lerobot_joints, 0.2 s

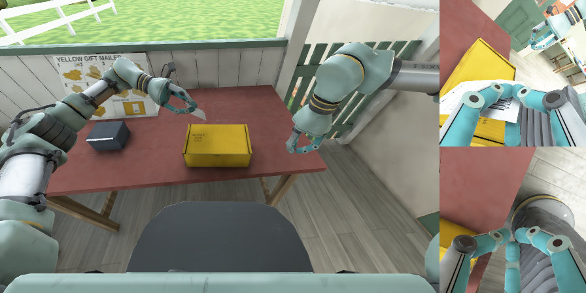R joints 116 52 -108 120 -105 100 36, 413 -242 148, -1 4 -100, -100 4 1, 8, tips 0 -12 147, 11 6 147, -11 6 147. L joints 80 37 -71 68 -65 96 -115, 552 95 212, -22 -91 -36, -26 -30 92, 0, tips 0 6 146, 6 -4 147, -7 -5 146. Torso joints 258. Base. Head 0 49. Camera 100 -1 512, 66 0 -75, 0 -100 0
{"right_j1.pos": 115.6, "right_j2.pos": 52.2, "right_j3.pos": -107.9, "right_j4.pos": 119.7, "right_j5.pos": -105.0, "right_j6.pos": 100.0, "right_j7.pos": 35.7, "right_grip.pos": 6, "right_thumb_x.pos": 0.0, "right_thumb_y.pos": -12.0, "right_thumb_z.pos": 146.7, "right_index_x.pos": 10.5, "right_index_y.pos": 6.0, "right_index_z.pos": 146.5, "right_middle_x.pos": -10.5, "right_middle_y.pos": 6.0, "right_middle_z.pos": 146.8, "left_j1.pos": 80.1, "left_j2.pos": 37.0, "left_j3.pos": -70.8, "left_j4.pos": 67.6, "left_j5.pos": -65.0, "left_j6.pos": 95.8, "left_j7.pos": -115.4, "left_grip.pos": 0, "left_thumb_x.pos": 0.0, "left_thumb_y.pos": 5.9, "left_thumb_z.pos": 146.0, "left_index_x.pos": 5.7, "left_index_y.pos": -3.5, "left_index_z.pos": 146.6, "left_middle_x.pos": -7.5, "left_middle_y.pos": -5.0, "left_middle_z.pos": 145.8, "t1.pos": 258.1, "forward.pos": 0.0, "left.pos": 0.0, "turn_left.pos": 0.0, "pan.pos": 0.0, "tilt.pos": 48.8}

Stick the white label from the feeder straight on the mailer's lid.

{"right_j1.pos": 110.2, "right_j2.pos": 47.3, "right_j3.pos": -103.6, "right_j4.pos": 110.8, "right_j5.pos": -101.2, "right_j6.pos": 95.5, "right_j7.pos": 41.9, "right_grip.pos": 6, "right_thumb_x.pos": 0.0, "right_thumb_y.pos": -11.4, "right_thumb_z.pos": 146.8, "right_index_x.pos": 10.6, "right_index_y.pos": 5.9, "right_index_z.pos": 146.6, "right_middle_x.pos": -10.9, "right_middle_y.pos": 6.1, "right_middle_z.pos": 147.0, "left_j1.pos": 72.1, "left_j2.pos": 40.0, "left_j3.pos": -65.3, "left_j4.pos": 85.9, "left_j5.pos": -61.4, "left_j6.pos": 68.6, "left_j7.pos": -92.4, "left_grip.pos": 0, "left_thumb_x.pos": 0.0, "left_thumb_y.pos": -4.1, "left_thumb_z.pos": 141.0, "left_index_x.pos": -8.3, "left_index_y.pos": 4.5, "left_index_z.pos": 137.6, "left_middle_x.pos": 4.5, "left_middle_y.pos": 3.0, "left_middle_z.pos": 138.8, "t1.pos": 258.1, "forward.pos": 0.0, "left.pos": 0.1, "turn_left.pos": 0.0, "pan.pos": 0.0, "tilt.pos": 48.7}
